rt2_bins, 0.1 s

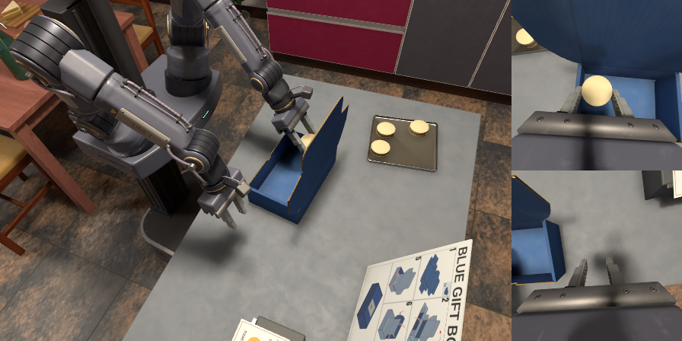R 501 -249 991, 24 -1 -97, -3 -100 0, 35. L 541 68 965, 55 -1 -84, -2 -100 0, 55. Base. Camera 830 -576 1759, -37 48 -79, 86 50 -10

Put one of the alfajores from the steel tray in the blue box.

0 128 128 128 128 128 128 173 131 109 124 128 128 128 134 128 128 128
